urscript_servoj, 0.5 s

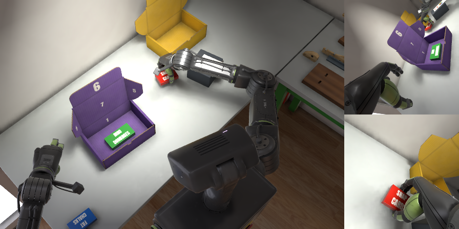R joints 66 53 -66 88 49 -67 48, 598 -334 41, 0 0 -100, 98 -21 0, 53, tips 15 10 125, 23 78 125, 6 78 125, -10 42 57, -22 40 52. L joints 93 76 -80 123 80 -49 3, 474 240 198, 35 0 -94, -67 70 -25, 76, tips 15 -1 125, 24 -92 125, 6 -92 125, -10 -40 66, -21 -39 60. Torso joints 281. Base. Camera -113 264 1234, 39 -35 -85, -66 -75 0
servoj([1.1547, 0.9275, -1.1571, 1.5335, 0.8554, -1.1708, 0.8382]) # right
rq_move(113) # right
set_thumb([0.015, 0.010, 0.125]) # right
set_index([0.023, 0.078, 0.125]) # right
set_middle([0.006, 0.078, 0.125]) # right
set_ring([-0.010, 0.042, 0.057]) # right
set_little([-0.022, 0.040, 0.052]) # right
servoj([1.6157, 1.3319, -1.4026, 2.1487, 1.3987, -0.8496, 0.0566]) # left
rq_move(54) # left
set_thumb([0.015, -0.001, 0.125]) # left
set_index([0.024, -0.092, 0.125]) # left
set_middle([0.006, -0.092, 0.125]) # left
set_ring([-0.010, -0.040, 0.066]) # left
set_little([-0.021, -0.039, 0.060]) # left
set_torso([0.281])
set_base([0.000, 0.000, 0.0000])

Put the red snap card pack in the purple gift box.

servoj([1.3352, 0.8771, -1.1408, 1.5980, 0.9406, -1.3782, 0.8381]) # right
rq_move(152) # right
set_thumb([0.016, 0.023, 0.124]) # right
set_index([0.023, 0.071, 0.125]) # right
set_middle([0.006, 0.072, 0.124]) # right
set_ring([-0.010, 0.043, 0.056]) # right
set_little([-0.022, 0.041, 0.051]) # right
set_thumb([0.015, -0.002, 0.125]) # left
set_middle([0.006, -0.091, 0.125]) # left
